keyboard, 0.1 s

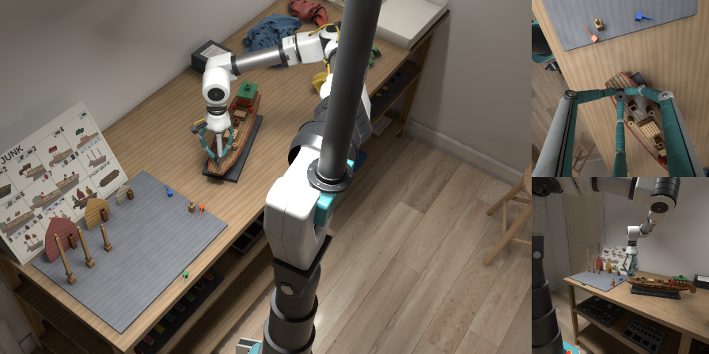R -86 1402 1282, 0 100 0, -17 0 98, 17, tips 0 -15 199, 13 8 199, -12 7 199. Base. Camera 1524, 3 76 65, 100 -5 0

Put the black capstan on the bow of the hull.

> x15
